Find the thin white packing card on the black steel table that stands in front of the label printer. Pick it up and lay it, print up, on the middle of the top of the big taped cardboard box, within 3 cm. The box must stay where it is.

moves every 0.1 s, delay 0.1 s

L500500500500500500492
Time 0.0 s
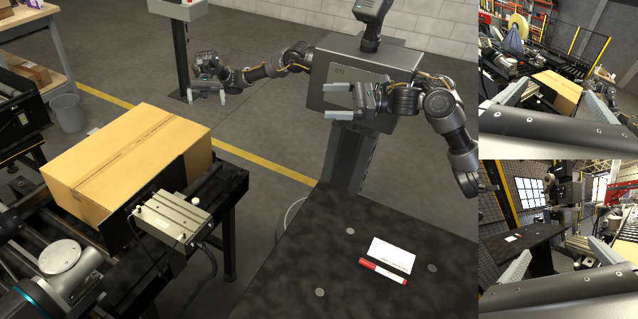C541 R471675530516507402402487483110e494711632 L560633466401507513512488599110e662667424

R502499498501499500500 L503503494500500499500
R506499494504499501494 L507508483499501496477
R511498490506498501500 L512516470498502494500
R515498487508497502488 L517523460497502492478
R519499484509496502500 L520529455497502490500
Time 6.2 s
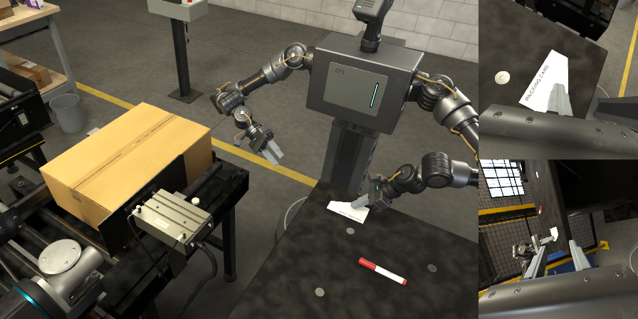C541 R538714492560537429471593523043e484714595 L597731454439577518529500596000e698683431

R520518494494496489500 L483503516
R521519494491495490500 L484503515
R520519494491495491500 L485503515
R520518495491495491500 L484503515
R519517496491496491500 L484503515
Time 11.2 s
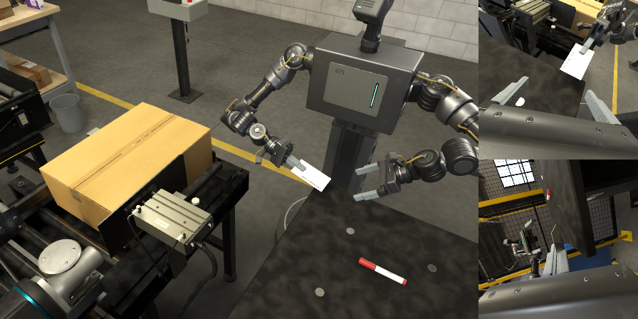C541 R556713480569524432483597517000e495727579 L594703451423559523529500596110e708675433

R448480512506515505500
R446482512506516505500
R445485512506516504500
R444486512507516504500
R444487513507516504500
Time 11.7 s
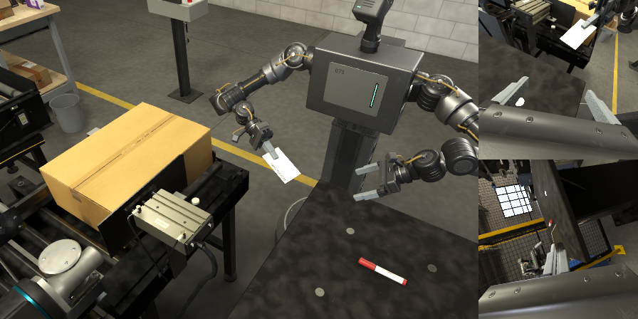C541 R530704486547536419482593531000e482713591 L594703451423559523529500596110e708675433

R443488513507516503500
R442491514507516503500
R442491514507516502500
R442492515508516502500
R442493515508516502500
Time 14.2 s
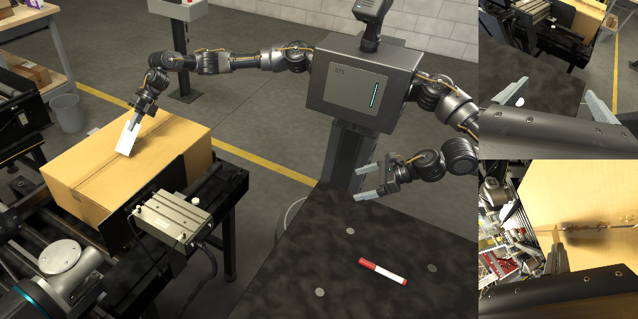C541 R396701522453567443543574552000e468673605 L593703451423559523529500596110e708675433

R492503502
hold
hold
hold
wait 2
R500503499
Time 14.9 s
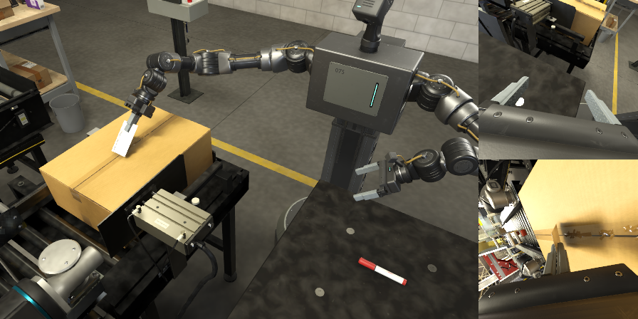C541 R393702523452567443543574551000e468674604 L594703451423559523529500596110e708675433

R500506500500500500540
R500505500500500500540
R500502500500500500540
R500500500500500500540
R501500500500500500540
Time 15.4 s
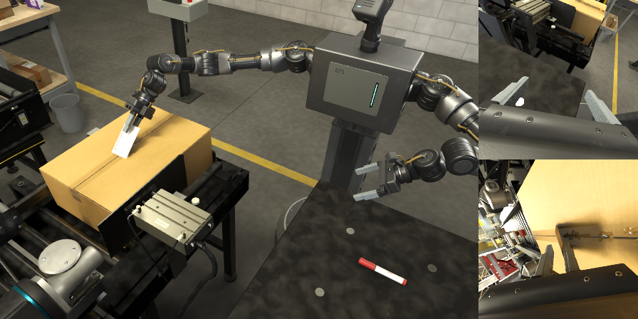C541 R393704523452567443543574551026e468674604 L593703451423559523529500596110e708675433

R501500500500500500540
R500500500500500500540
R500499500500500500540
R500499500500500500533
hold
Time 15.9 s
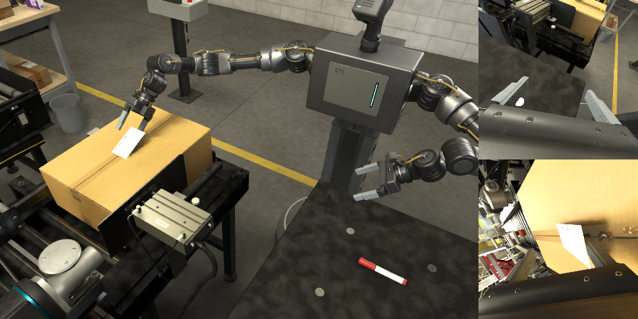C541 R393704523452567443543574551098e468674604 L593703451423559523529500596110e708675433

hold
hold
R501501501
R502504503
R504507505
R506507509
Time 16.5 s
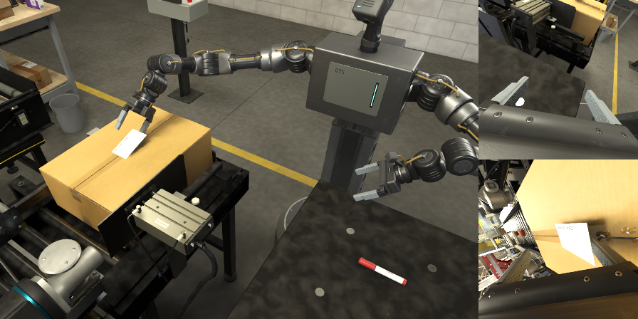C541 R394705523452567443543574551110e468675605 L594703451423559523529500596110e708675433

R507505512
R508502514
R509499514
R512494516 L500500500
R515488520
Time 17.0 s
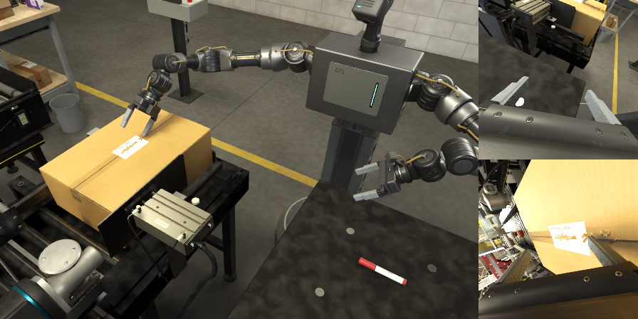C541 R398706530452567443543575551110e470674613 L593703451423559523529500596110e708675433

R517476524
R519464524
R517456521
R514455516
R509462511
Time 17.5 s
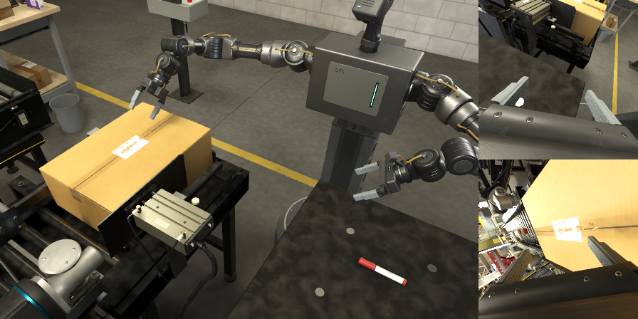C541 R406691540452566443542575551110e473665626 L594703452423559523529500596110e708675433

R506472507
R503486503
R501495501
hold
hold
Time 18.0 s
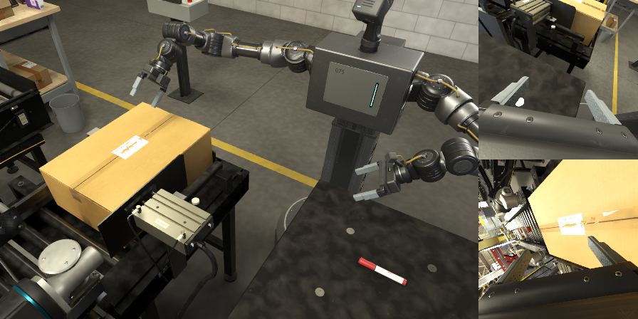C541 R408682543452567443543574551110e473662626 L593703451423559523529500596110e708675433

hold
hold
hold
hold
hold
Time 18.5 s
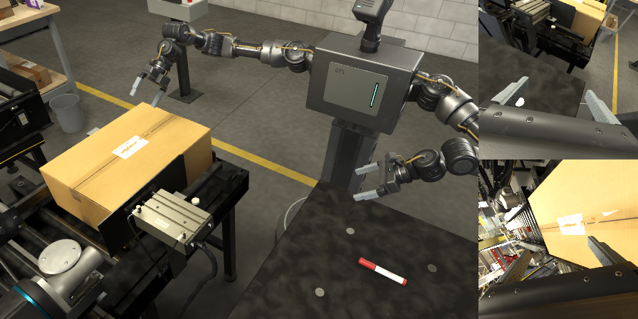C541 R408682543452567443543574551110e473662626 L593703451423559523529500596110e708675433

hold
hold
hold
hold
hold
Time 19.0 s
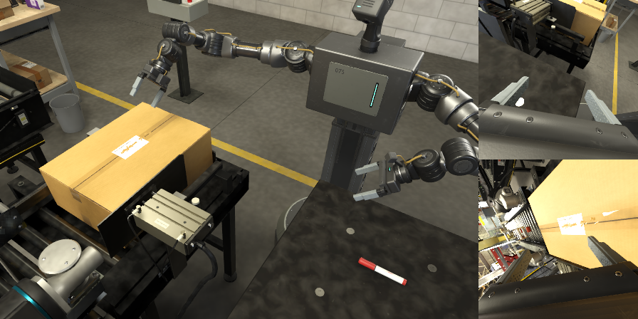C541 R408682543452567443543574551110e473662626 L593703451423559523529500596110e708675433

done
